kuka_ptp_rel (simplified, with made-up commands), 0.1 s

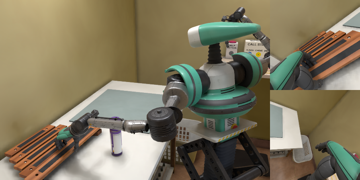R joints 125 89 -64 117 -83 104 -151, 366 -370 380, 0 0 -100, 100 0 0, 96, tips 15 -12 123, 21 106 124, 4 106 125, -13 107 122, -28 104 102. L joints 105 137 -104 105 86 -35 3, 251 681 52, 18 0 -98, -81 -57 -15, 44, tips 15 -16 124, 21 -75 125, 4 -75 126, -12 -75 122, -28 -71 110. Torso joints 218. Base. Camera -752 877 698, 82 -45 -36, -49 -87 -3

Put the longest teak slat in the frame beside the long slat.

L: GRIP(29.3)
